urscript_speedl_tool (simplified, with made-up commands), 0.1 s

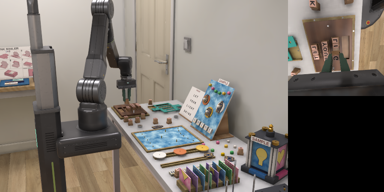R -109 568 1866, 0 100 0, -94 0 -35, 19. Base. Camera 653, 0 28 96, 100 1 0

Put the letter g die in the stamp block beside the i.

speedl(in_tool([-0.003, 0.002, 0.017, 0.00, 0.00, 0.00]), a=5)
rq_move(255)
set_base([0.000, 0.000, 0.00])
